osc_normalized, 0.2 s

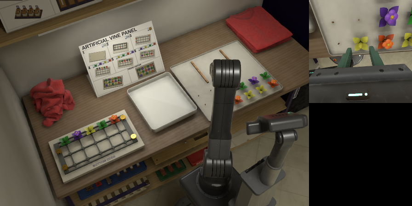R 344 -297 80, 1 0 -100, -11 -99 0, 44. Base. Camera -438 561 1520, 53 -30 -79, -55 -84 -5

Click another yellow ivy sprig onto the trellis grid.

[0.002, -0.004, -0.040, 0.000, 0.000, 0.000, 0.20, 0.000, 0.000, 0.000]
